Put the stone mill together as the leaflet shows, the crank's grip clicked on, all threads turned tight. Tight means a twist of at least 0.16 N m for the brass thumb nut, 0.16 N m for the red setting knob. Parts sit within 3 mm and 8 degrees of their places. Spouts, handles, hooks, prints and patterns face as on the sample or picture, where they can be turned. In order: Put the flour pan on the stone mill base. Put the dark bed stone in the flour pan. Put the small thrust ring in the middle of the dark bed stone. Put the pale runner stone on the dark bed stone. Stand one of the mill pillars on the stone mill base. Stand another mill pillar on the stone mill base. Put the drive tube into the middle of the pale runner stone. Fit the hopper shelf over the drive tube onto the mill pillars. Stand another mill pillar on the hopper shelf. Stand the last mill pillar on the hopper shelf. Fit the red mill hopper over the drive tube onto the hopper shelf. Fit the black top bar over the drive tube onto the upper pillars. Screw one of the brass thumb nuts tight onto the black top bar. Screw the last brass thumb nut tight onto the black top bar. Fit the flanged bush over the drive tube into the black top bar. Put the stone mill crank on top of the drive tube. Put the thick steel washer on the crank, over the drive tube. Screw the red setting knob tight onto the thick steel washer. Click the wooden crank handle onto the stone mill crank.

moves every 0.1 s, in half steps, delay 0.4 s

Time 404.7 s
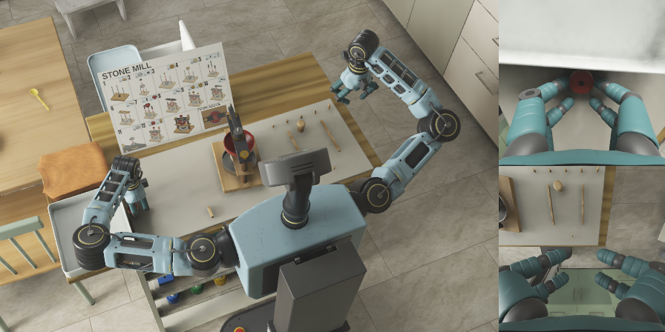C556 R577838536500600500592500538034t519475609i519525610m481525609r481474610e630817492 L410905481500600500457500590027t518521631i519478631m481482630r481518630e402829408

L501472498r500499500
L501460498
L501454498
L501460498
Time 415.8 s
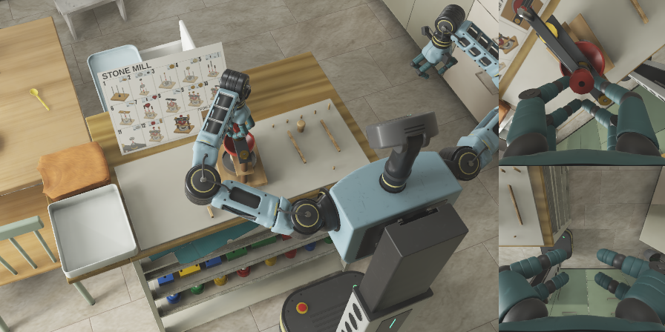C556 R641838562500600500592500538034t519475609i519525610m481525609r481474610e693816517 L488855519500600500580500440026t518521631i519479631m481493626r481507626e469818446

L495504511500584500500
L496504507500552500500
hold
hold
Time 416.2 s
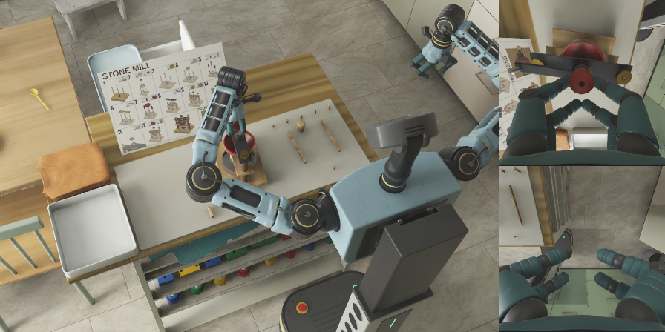C556 R641838562500600500592500538034t519475609i519525610m481525609r481474610e693816518 L487855521500600500527500404026t519521631i519479631m481493626r481507626e470818448

hold
hold
L498504493499476502500t500495499i500509498
L499504489499448502500t500499500i500499500m500499500r500499500
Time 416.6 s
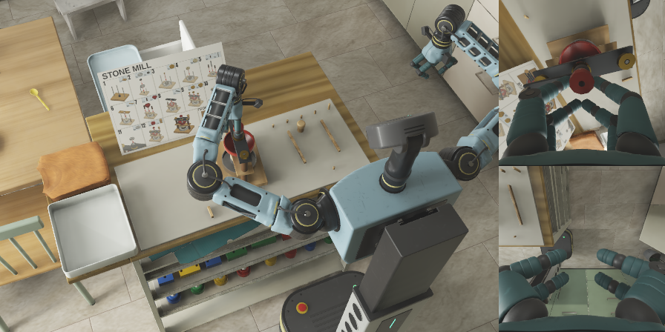C556 R641838562500600500592500538034t519475609i519525610m481525609r481474610e693816518 L486855522500600500497500400026t519521631i519479631m481493626r481507626e470819450

L501504484500408500500t500502500i500498500m500498500r500502500e496494484
L504504480500380500500t500504500i500496500m500496501r500505501
L511500478502362501500t500507500i500494500m500488502r500513502
L517498480500356500500t500506500i500494500m500486503r500515503
